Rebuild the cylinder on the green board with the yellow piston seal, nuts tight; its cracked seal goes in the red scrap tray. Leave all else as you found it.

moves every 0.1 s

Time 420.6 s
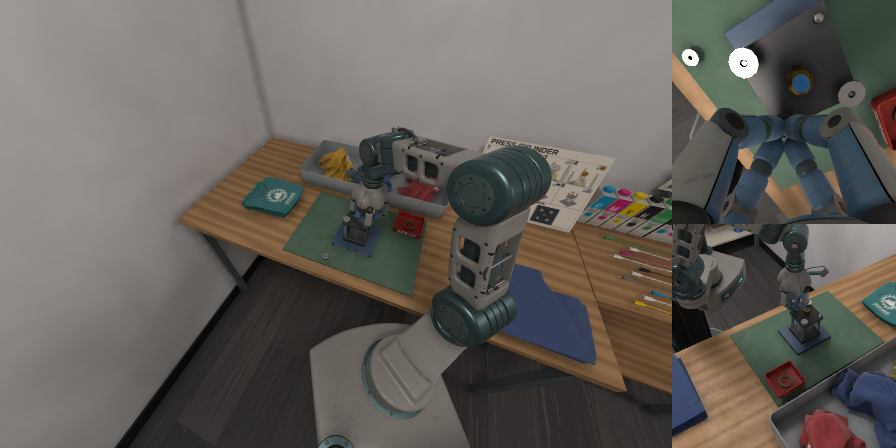C550 R524637374500600500599500490006t500487658i513500658m500513658r487500658e556548313

R501500500500445500500
R500500500500445500500
R499500500500445500500
R500500500500446500500
R500500500500446500500
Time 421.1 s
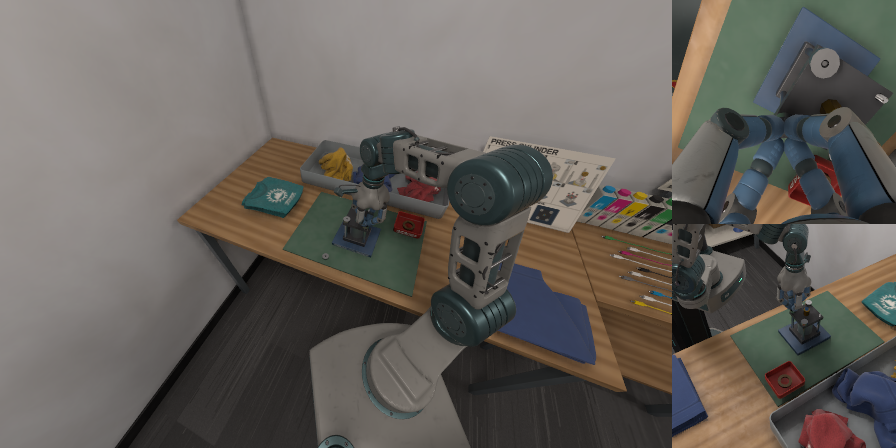C550 R524637374500600500553500585007t500487658i513500658m500513658r487500658e556548313

R500500500500445499500
R500500500500445499500
R500500500500445500500e501504501
R500500500500446500500
R501500499500446500500
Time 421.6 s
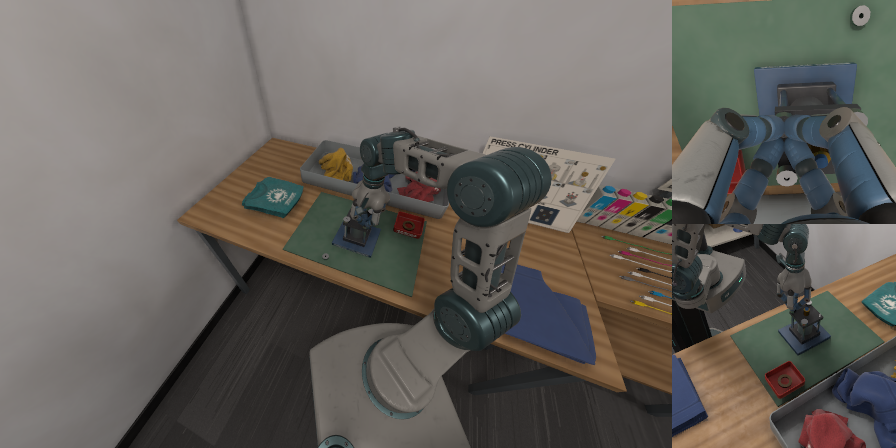C550 R524637374500600500456500590007t500487658i513500658m500513658r487500658e556549313

R499501500500445500500
R499501501500445500500
R500500500500445500500
R500499500500445499500
R500500500501446499500
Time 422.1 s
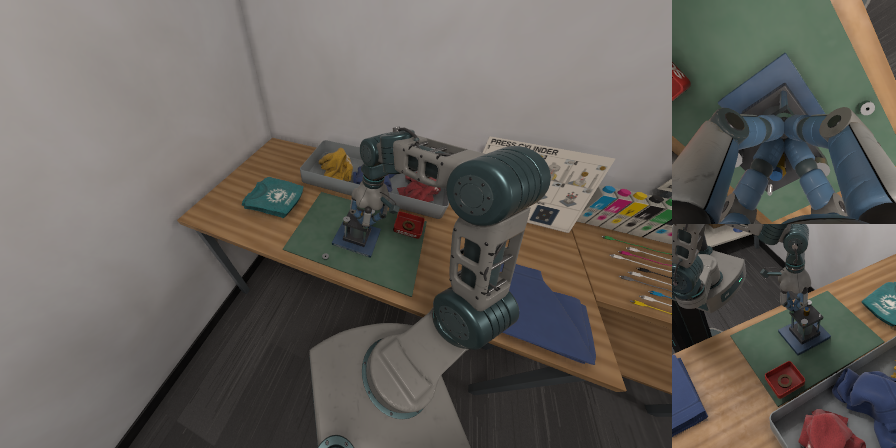C550 R524637374500600500401500510007t500487658i513500658m500513658r487500658e556549313

R500500500500446500500
R500500500500445500500
R500500500500445500500e501503499
R500500499500445500500
R500500499501446500500
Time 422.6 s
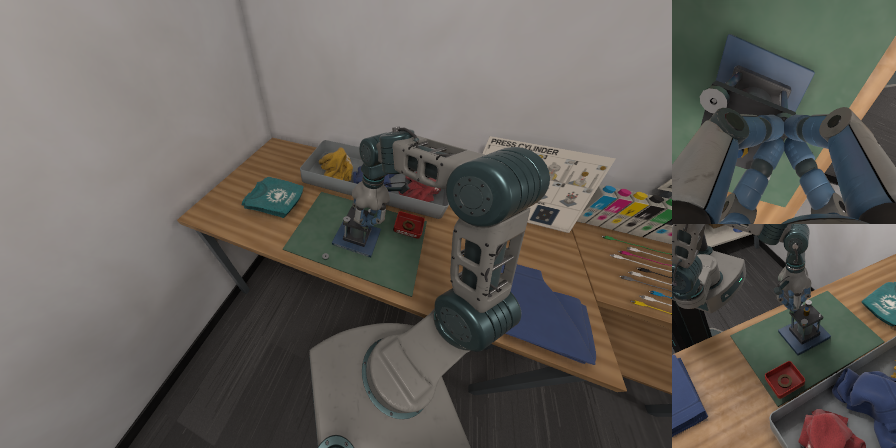C550 R524637374500600499438499421007t500487658i513500658m500513658r487500658e556549313

R500500501501446500500
R500503500500457500500
R501507500500479500500
R500509500500506500500
R500505500500533500500
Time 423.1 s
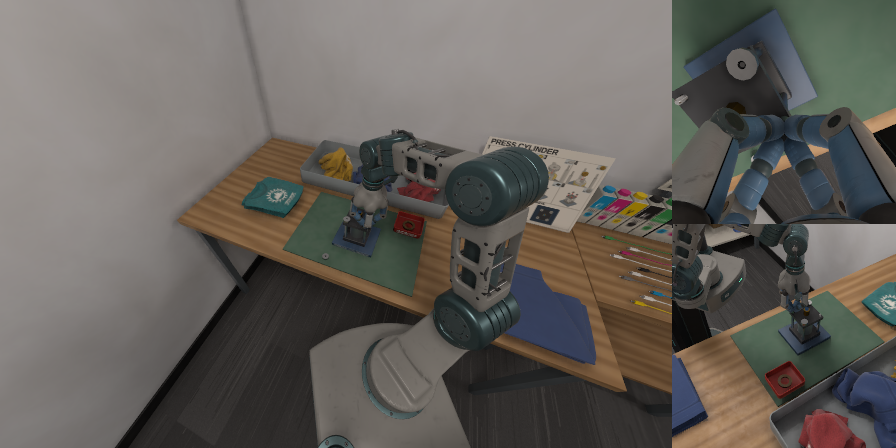C550 R524639374500600500487500401006t500488658i513500658m500513658r487500658e556549314

R500504500500550500500
R500504500500555500500t500500499m500499499
R500503500500556500500e499503502
R500503501499556500500
R500503501499556500500
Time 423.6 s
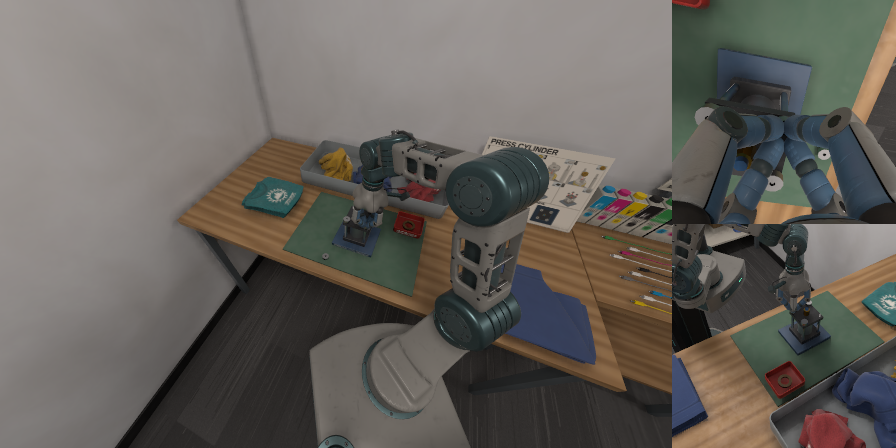C550 R524639374500600500411500454007t500487657i513500658m500513657r487500658e556549314

R500503501499556500500
R500503500500556500500
R500503500500556500500
R500503500499556500500e500504502
R500503500499556500500
